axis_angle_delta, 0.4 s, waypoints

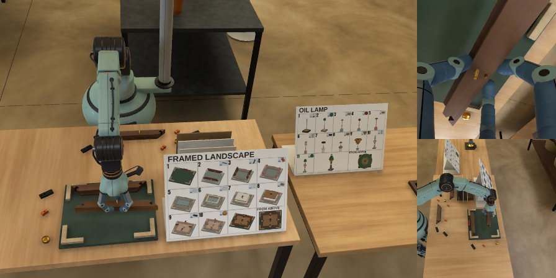R 608 -12 98, 4 2 -100, 99 -9 4, 30, tips 0 -28 146, 16 13 144, -16 13 144. Base. Camera 1522 48 1221, -72 18 -67, 17 98 8

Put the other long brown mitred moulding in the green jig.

position: 4.6 -3.1 -4.0; rotation: -0.28 -0.01 0.96 5.2; gripper: 1.5; thumb: 0.0 0.8 -0.2; index: -0.3 -0.5 -0.2; middle: 0.3 -0.5 -0.2
base: 0.0 0.0 0.0
